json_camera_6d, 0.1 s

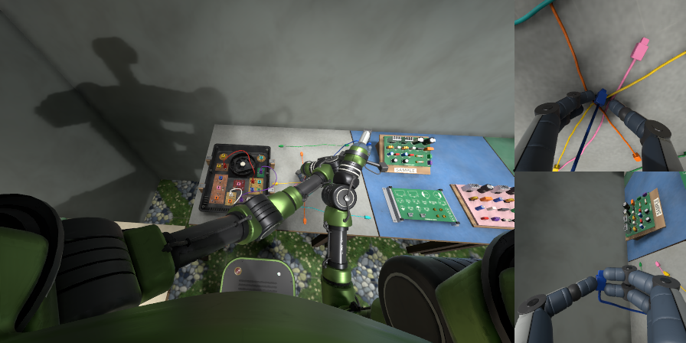R 371 -98 608, 65 -51 57, 11 80 59, 7, tips 0 -12 129, 12 12 130, -12 11 130. L 236 49 881, 4 44 90, -80 -52 29, 28, tips 0 21 146, 12 -17 146, -12 -31 147. Base. Camera 802, 0 -52 -85
{"right": {"position": [0.371, -0.098, 0.608], "rotation": [0.754, 0.317, -0.575, 0.110, 0.803, 0.586], "gripper": 0.007, "thumb": [0.000, -0.012, 0.129], "index": [0.012, 0.012, 0.130], "middle": [-0.012, 0.011, 0.130]}, "left": {"position": [0.236, 0.049, 0.881], "rotation": [-0.597, 0.730, -0.334, -0.802, -0.524, 0.288], "gripper": 0.028, "thumb": [0.000, 0.021, 0.146], "index": [0.012, -0.017, 0.146], "middle": [-0.012, -0.031, 0.147]}, "base": [0.000, 0.000, 0.000]}

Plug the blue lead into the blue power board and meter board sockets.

{"right": {"position": [0.371, -0.098, 0.608], "rotation": [0.754, 0.317, -0.575, 0.109, 0.802, 0.587], "gripper": 0.000, "thumb": [0.000, -0.008, 0.126], "index": [0.012, 0.009, 0.128], "middle": [-0.012, 0.005, 0.126]}, "left": {"position": [0.236, 0.049, 0.881], "rotation": [-0.597, 0.730, -0.334, -0.802, -0.523, 0.289], "gripper": 0.028, "thumb": [0.000, 0.021, 0.146], "index": [0.012, -0.016, 0.146], "middle": [-0.012, -0.031, 0.147]}, "base": [0.000, 0.000, 0.000]}
